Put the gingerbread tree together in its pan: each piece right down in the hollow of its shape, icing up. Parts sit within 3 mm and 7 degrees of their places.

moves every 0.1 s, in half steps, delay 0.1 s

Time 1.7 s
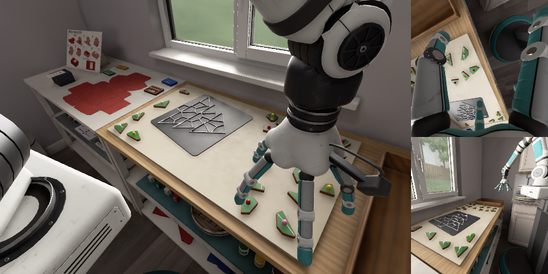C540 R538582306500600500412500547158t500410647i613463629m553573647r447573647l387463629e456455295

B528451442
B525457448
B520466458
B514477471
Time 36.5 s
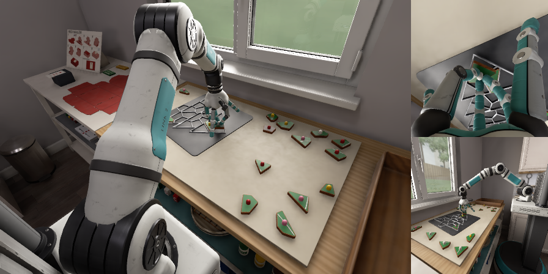C540 R507639443506600496419508559011t500488647i603467638m508511646r492512646l394465635e482528359

R503508494496508497500
R503510496
R501510497
R499510498
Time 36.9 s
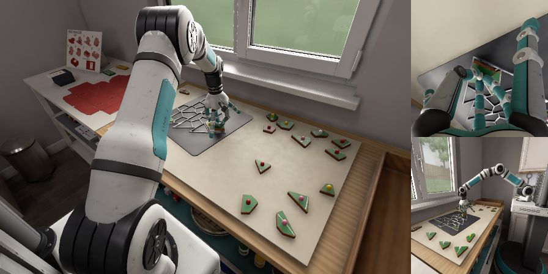C540 R508641443507600494422510561011t500488647i603467638m508511646r492512646l394465635e482529360

R499508498t500503499m498497499r501497499
R501506497
R501506497
R500504496
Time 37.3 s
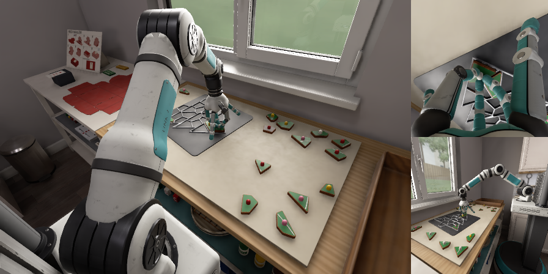C540 R508644443507600494422510561011t500487647i603467638m508511647r492511647l394465635e482530360

R499502498
R501500497
hold
hold
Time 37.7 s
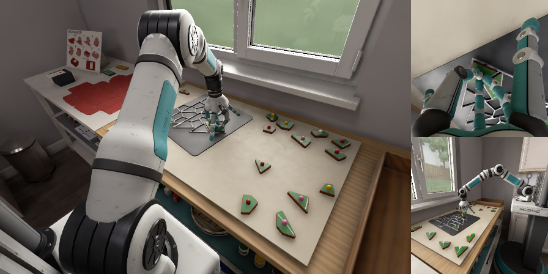C540 R508644443507600494422510561010t500487647i603467638m508511647r492511647l394465635e482530361

Rt500503498i503499498m498498498r501499499
R501498497t500501500i501500499m499499500
Rt500499500i499500500m500501500r500501500
Ri499500501m501501500r499501500
Rt500499500i497501502
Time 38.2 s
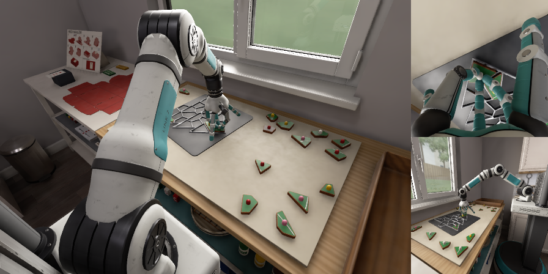C540 R508644443507600494422510561012t500486647i602467638m508512647r491512647l394465635e482530361

R499496498t500499500i498501502m501501500r499501500
R499494498t500497500m502503500r498503500
R499490498t500493500i505498497m504505500r496505500l498499498
R501484497t500494499i508497494m503504500r497504500l496499496
R500480496i505498496l495499495
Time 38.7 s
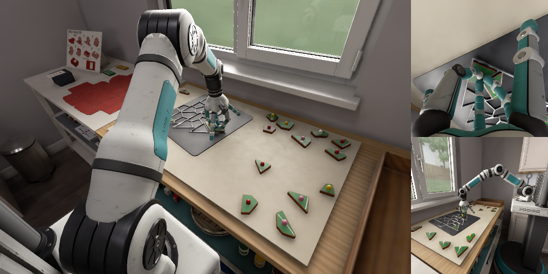C540 R508644443507600494422510561019t500483647i602467639m510514646r490514646l394465635e482530360

R504476491i505498496l495499496
R511474486i506498495l496499497
R531476468500504500500t500501500
R549478447500506500500i504499496
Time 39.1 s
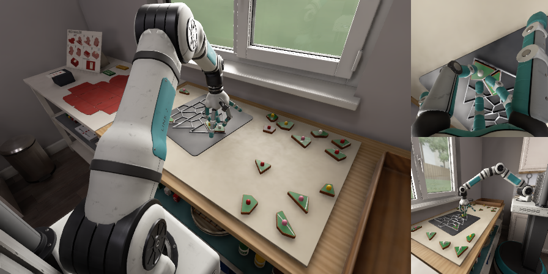C540 R509639441507600494422510561025t500479646i609465633m512517647r488517647l388464630e482527358

R567482429500506500500
R578486417500508500500
R584490409500508500500
R585492408500508500500
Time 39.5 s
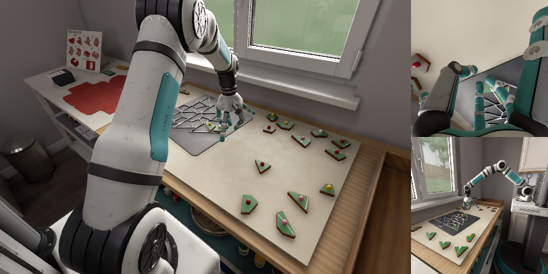C540 R522636427507600493425509565025t500480646i612464629m512517647r488517647l387463629e488519350

R584496409500508500500
R584498409500510500500
R584498409500510500500
R584498409500508500500
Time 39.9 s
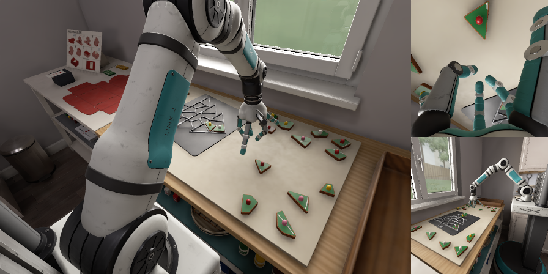C540 R541635408506600494429509570025t500480646i613464629m512517647r488517647l387463629e495513340

R584496409499508498500
R585498411499508498500
R585498411500508500500
R585498408500508500500
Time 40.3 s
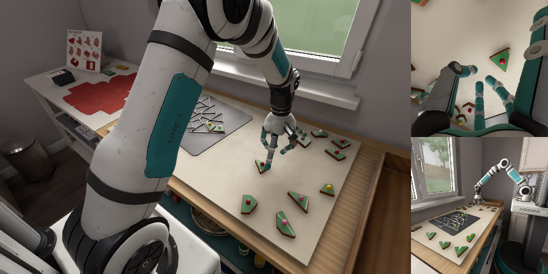C540 R562635386505600493434508575025t500480646i613464629m512517647r488517647l387463629e504510329

R584498409500508500500
R581500413500508500500
R574502421499508498500
R563506431499508498500
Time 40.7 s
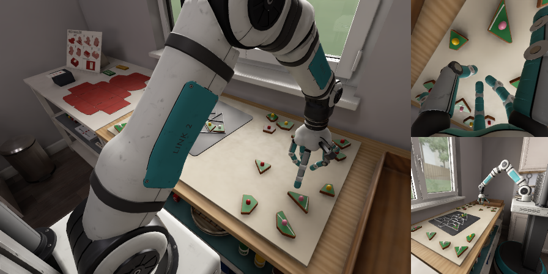C540 R578635369504600494438508578025t500480646i613464629m512517647r488517647l387463629e511511323

R548510448
R533510463500502500500
R518506479
R506504490499502498500
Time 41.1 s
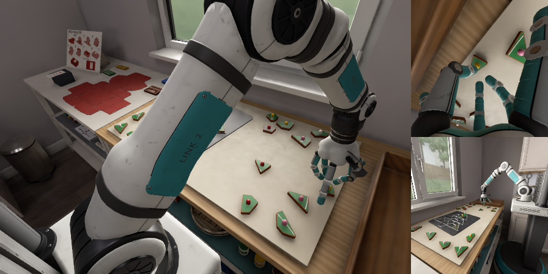C540 R589637357504600494441508581025t500480646i613464629m512517647r488517647l387463629e517513319

hold
hold
hold
hold
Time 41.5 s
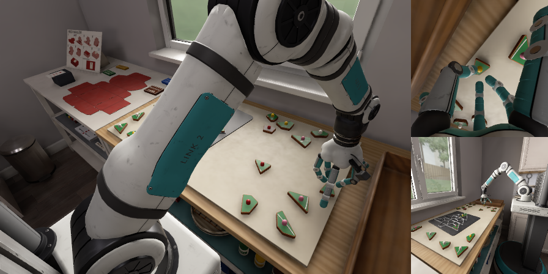C540 R590638356505600493442508581025t500480646i613464629m512517647r488517647l387463629e517514319

hold
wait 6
R500514500t500503500m498497500r502497500
R501528502t500502499i499500501m499498499r501498499
R498532501t500503499i496501504m498497499r502497499l502501502
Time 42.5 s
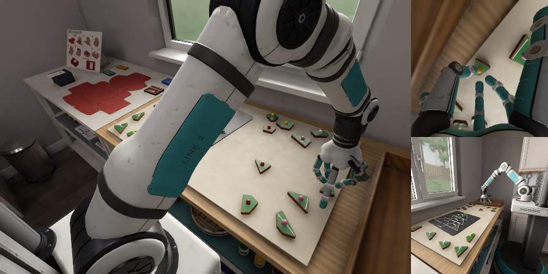C540 R590640356505600493442508581022t500482646i613464629m511516647r488516647l387463629e518514319

R497526499t500502500i501500500m499498500r501498500l500500499
R499518498502500499500t500503501m498497501r502497501
R499512498t500503501m498497501r502497501l498499498
R499506498t500504500m497496500r503496500
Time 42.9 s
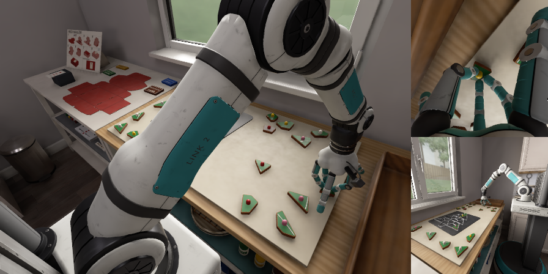C540 R590646356505600494442508581014t500485647i612464630m509512647r491513647l388464629e520517321

R499504498t500499500m497496500r503496500
Rt500499500m497496500r503496500
Rm500500499r502498500
Rt500505498i500499500m498499498r502499498l502501502
Ri498500502m498499498l504501503
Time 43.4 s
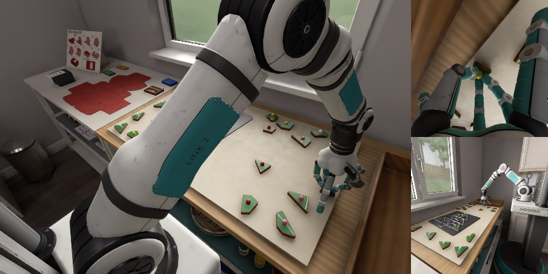C540 R590646356505600494442508581010t500484647i612464630m507509647r493509647l387463629e520517321

R498500496t500506498i497501503r500500499l505502504
R497494499t500504498i496501503r501499499l506502505
R495484503500498500500l505502504
R488474511500496500500i498501501m498497498r502497498l505502504
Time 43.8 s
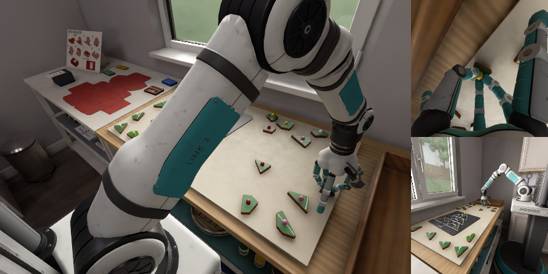C540 R590645356505600494442508581010t500486647i608465634m507510646r492510646l393465634e519517320

R470468529500490500500i496502503r502497499l505502503
R451466548500484500500i495502504
R432470569500476500500
R421474582500472500500
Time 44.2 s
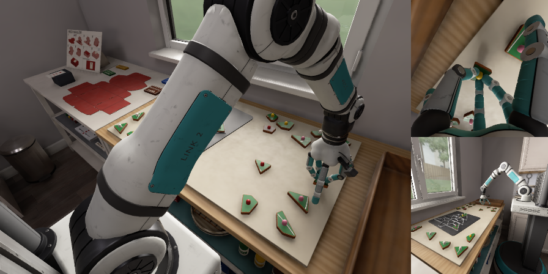C540 R582639365506600494435508575010t500486646i603467637m507510646r492510647l398467637e512512323

R417478588500472500500
R415482587501470502500
R415488587501470502500
R415492587501470502500
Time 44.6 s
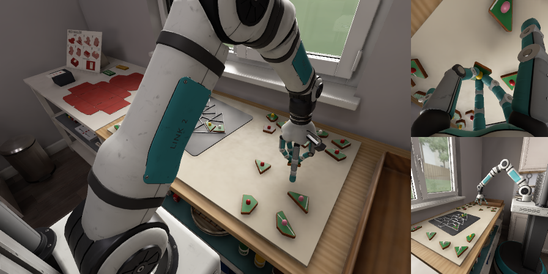C540 R564635384507600495419508559010t500486646i602467638m507510646r493510647l399467637e503510330

R416496586501470502500
R416498586501472502500
R417498588500472500500m499497499r502498498l500500501
R417498588502470499500
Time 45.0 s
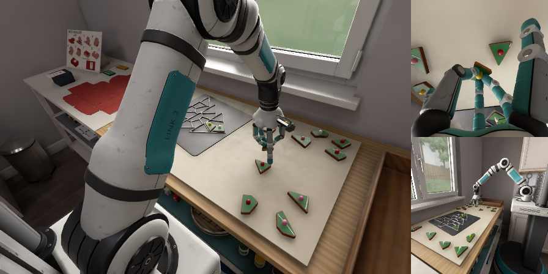C540 R548634401507600496410508542010t500486646i602467638m507510646r493510647l399467637e497511336

R416498586503470501500
R416498586501472502500
R418498585501472502500
R418498585501470502500
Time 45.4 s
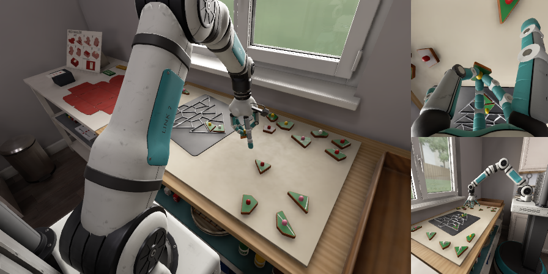C540 R527634424508600498402508518010t500486646i602467638m508510647r493510646l398467638e488517347

R416498586503470501500
R416498586503470501500
R418498585500472500500
R419498583500472500500
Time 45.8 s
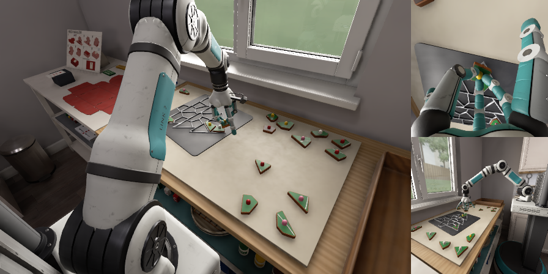C540 R508634444508600500400508495010t500486646i602467638m508510647r493510646l399467638e481525357

R426504574503474501500
R437508564503478501500
R452514547501484502500
R467516533501488502500
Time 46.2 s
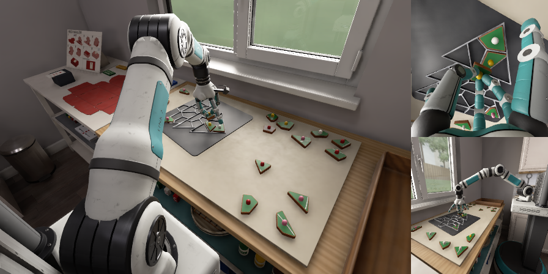C540 R493636460508600501403508477010t500486646i602467638m508510647r493510646l399467638e475536365

R482514518
R494510505502498499500
R500504500
hold
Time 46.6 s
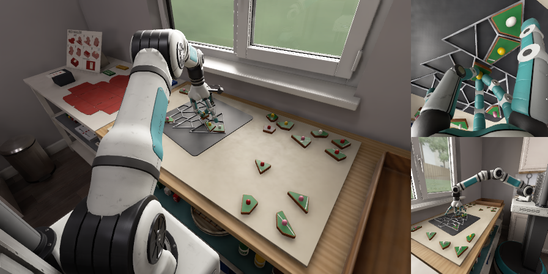C540 R490639464508600502404508473010t500486646i602467638m508510647r493510646l399467638e474540367

hold
hold
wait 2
R500496496
hold
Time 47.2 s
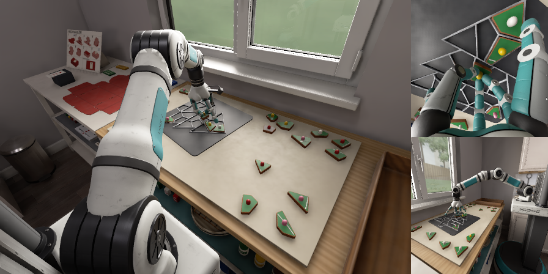C540 R490639463508600502404508473010t500486646i602467638m508510647r493510646l399467638e474540367

R501496497m497497498r501498499
hold
hold
hold
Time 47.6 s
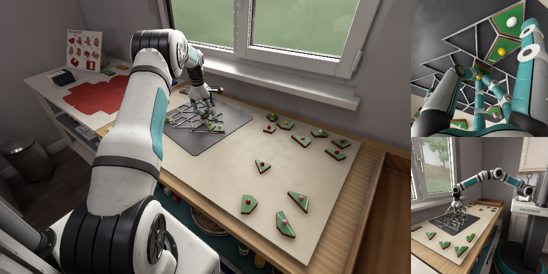C540 R490639463508600502404508473010t500486646i602467638m507510647r492510646l399467638e474540367

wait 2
R500502496
R500508496
R500512496
R498512496
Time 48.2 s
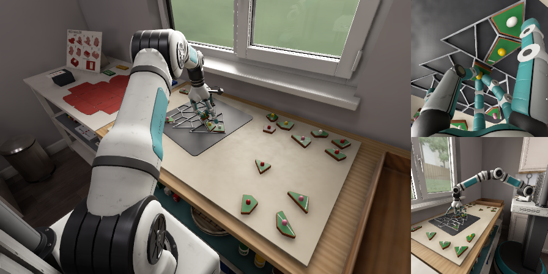C540 R490640463508600502404508473010t500486646i602467638m507510647r492510646l399467638e474540367

R499510498
R501508497
R501506497
R501504497
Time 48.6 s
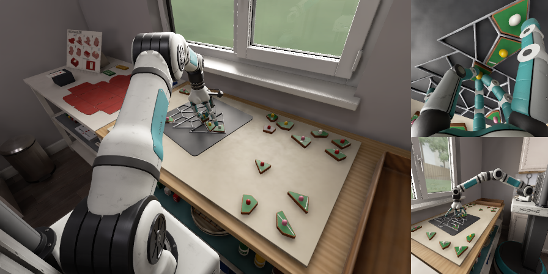C540 R490643463508600502404508473010t500486646i602467638m507510647r492510646l399467638e474541368

R501502497
R501502497
hold
hold
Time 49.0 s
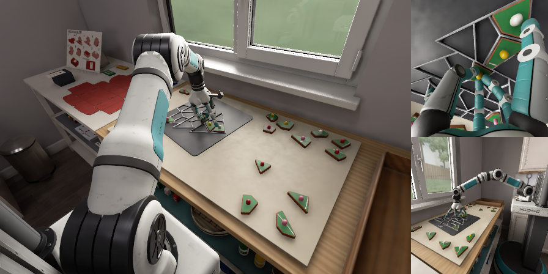C540 R490645463508600502404508473010t500486646i602467638m507510647r492510646l399467638e474542368

hold
Rt500501499m499498499r501499499
R499496498t500501500m500500501r500500501
Rt500499500m500501500r500501500
Rm501501500r499501500
Rt500499499m501501499
Rt500499500m501501500r499501500
R500494496t500495500i501500500m503504500r497504500l499500499
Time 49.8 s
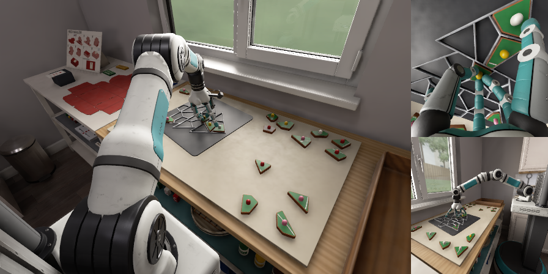C540 R490644463508600502404508473013t500484646i602467638m508511646r491511647l399467638e474542368

R500490496i506498496m504505500r497505500l494498496
R501484497t500497500i508497494l492497493
R501478497i505498495l492497493
R505474493i504499496
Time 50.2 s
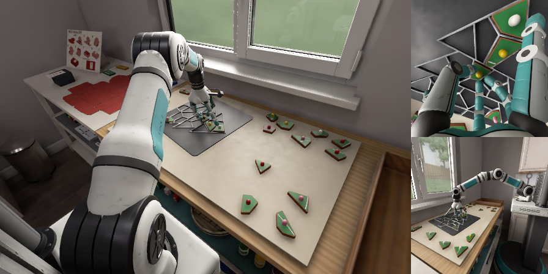C540 R490642463508600502404508473023t500480647i608465634m511515646r489515647l392465634e474541368

R510474484i504499496l495498495
R524476460500498500500
R542478438500496500500i503499498
R558482416500494500500r500501500
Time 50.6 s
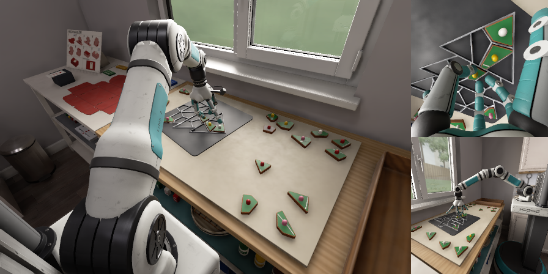C540 R495637456508600502404508472024t500479647i612464630m512516646r488516647l392465633e476531362

R566486401500492500500l498499498
R569490394500490500500
R571494393500492500500
R571496393498492501500
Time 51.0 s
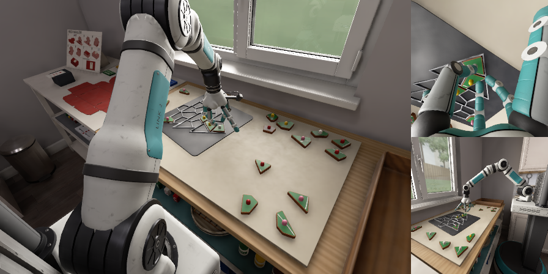C540 R510635434507600504406508466024t500479647i613463629m512516646r488517647l392465634e482516349

R571498393498492501500l495499495
R572498395499492498500
R572498395499492498500
R571498393500492500500
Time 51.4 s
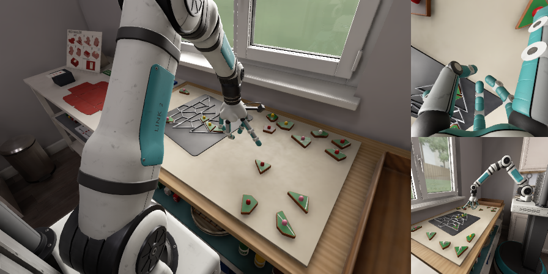C540 R526635411507600504409508460024t500479647i613463629m512516646r488517647l392465633e488508337

R568500397500492500500
R562502407499492498500
R555506420497494499500
R542508438498496501500
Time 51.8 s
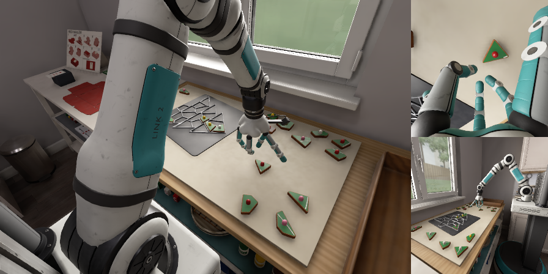C540 R539636390507600504411508455024t500479647i613463629m512516646r488517647l392465633e492504327

R529510456500496500500
R517508476
R507504487
hold
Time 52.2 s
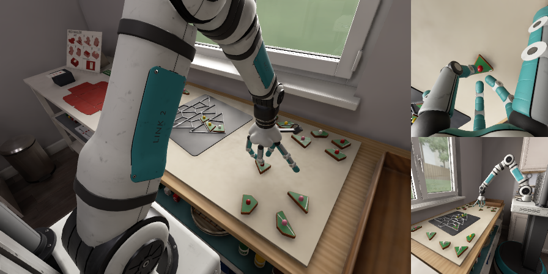C540 R544638384506600504412508453024t500479647i613464629m512516646r488517647l392465633e494503325

hold
hold
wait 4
R499514498t500504500m498498500r502497500
R497528499t500503499i499500501m498498499r501497499l496499497
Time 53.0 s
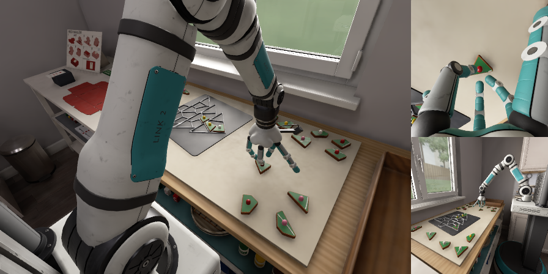C540 R544639384507600504412508453023t500480647i613463629m512516647r489516647l392465633e495504326

R499530498t500501500i500499500m499499500r500499500l496498496
R499526498t500503500i500500499m498497500r502497500
R499518498t500504500m498497500r503497500
R499512498t500505500m497496500r503496500
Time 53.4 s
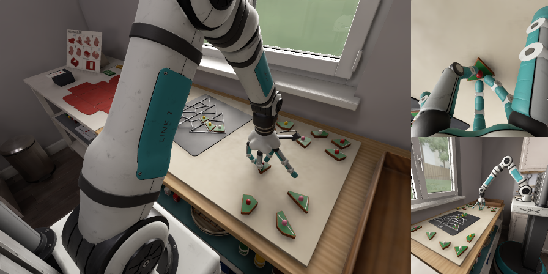C540 R543645385507600504412508453018t500483646i612463630m510514647r490514647l388463630e497506328

R501506497t500505500m497496500r503496500l499500499
Rt500499500i503499497r502496500
R501504497t500501499m500500499r500499499
Rt500504497i502499498m499498498r501498498l503501503
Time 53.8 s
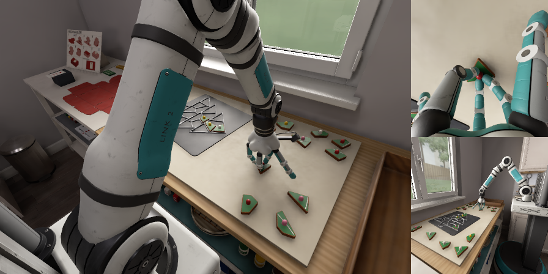C540 R543646384507600504412508453010t500485647i609465633m508510647r493510647l387463629e497507329

Rt500505498i499500500m499499499r501500499l505502505
Ri499500501l506502505
R501498497t500503499i499500501l505502504
R499494498r501499499
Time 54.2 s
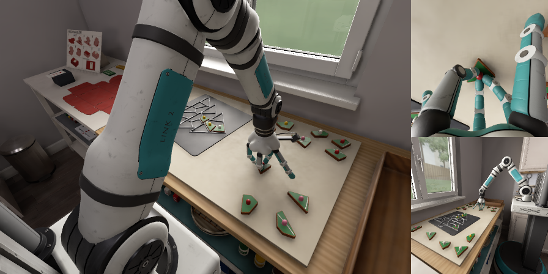C540 R544646385507600504412508453010t500486646i607465635m508511646r492511646l393465634e497507329

R496484502500502500500r501498499l504502503
R492474511500504500500
R484468533500512500500
R472466559500520500500
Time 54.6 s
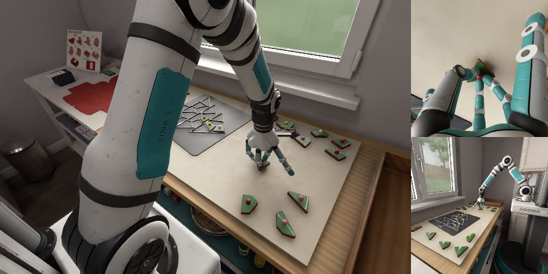C540 R542641388507600503410508457011t500486647i607465635m508511646r492511646l397467637e495506329

R463470585500528500500
R456474597500534500500
R452480604500536500500
R453482605502536499500
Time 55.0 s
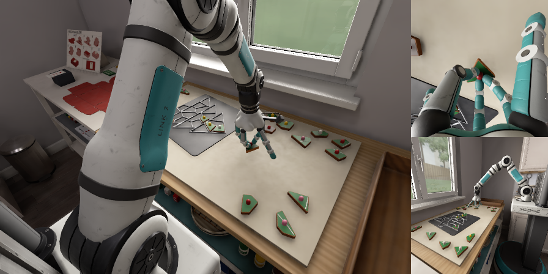C540 R534636406508600502403508477011t500486647i607465635m508511646r492511646l397467637e492508335

R453488605502536499500
R451492605501536502500
R451496605501536502500
R452496604502536499500
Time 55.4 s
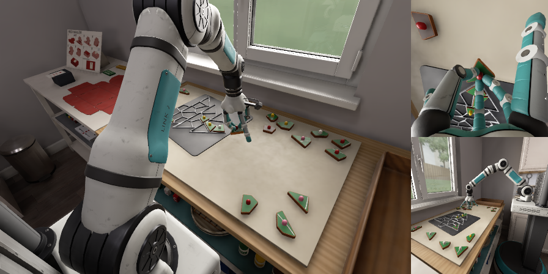C540 R523634430508600499400508504011t500486647i607465635m508511646r492511646l397467637e488517347

R454498603502536499500
R455498600503534501500
R458502592503532501500
R465508579503528501500
